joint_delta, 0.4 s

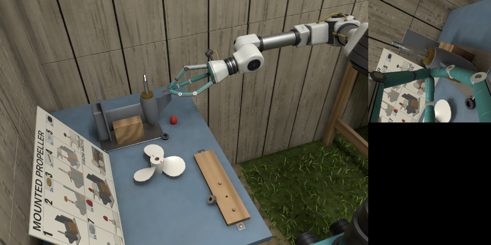R joints 123 127 -123 117 -118 12 13, 508 -560 940, 96 -12 -24, -23 11 -97, 0, tips 0 -5 199, 6 4 199, -7 4 199. Torso joints 273. Base. Camera 729 330 1583, -21 -72 -66, -95 32 -5

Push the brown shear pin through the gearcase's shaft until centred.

R396386430363471151521499t500506498i488496495m512495495 B500500500
